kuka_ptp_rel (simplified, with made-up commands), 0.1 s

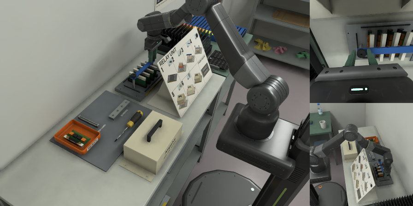R joints 13 61 56 0 63 166, 678 -212 104, -1 0 -100, -2 100 0, 34. Torso joints 527. Base. Camera 74 901 934, 34 -66 -68, -87 -50 5

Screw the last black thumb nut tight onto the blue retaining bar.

PTP_REL {A1 -0.08, A2 -0.04, A3 0.07, A4 -0.08, A5 0.00, A6 -11.62}
